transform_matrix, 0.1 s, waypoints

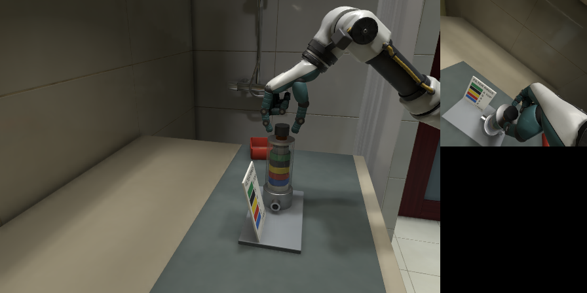R 576 -294 202, 2 11 -99, 98 -18 0, 23, tips 15 21 124, 15 73 126, 6 44 71, -10 40 63, -21 39 56. Base. Camera 718 346 410, -2 -93 -37, -100 2 -1
matrix: 0.183 0.983 0.015 0.576 0.977 -0.184 0.109 -0.294 0.110 -0.005 -0.994 0.202; gripper: 0.023; thumb: 0.015 0.021 0.124; index: 0.015 0.073 0.126; middle: 0.006 0.044 0.071; ring: -0.010 0.040 0.063; little: -0.021 0.039 0.056
base: 0.000 0.000 0.000

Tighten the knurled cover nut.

matrix: -0.481 0.875 -0.062 0.576 0.869 0.485 0.099 -0.294 0.116 -0.006 -0.993 0.203; gripper: 0.022; thumb: 0.014 0.020 0.124; index: 0.015 0.073 0.125; middle: 0.006 0.044 0.073; ring: -0.010 0.040 0.064; little: -0.021 0.039 0.060
base: 0.000 0.000 0.001
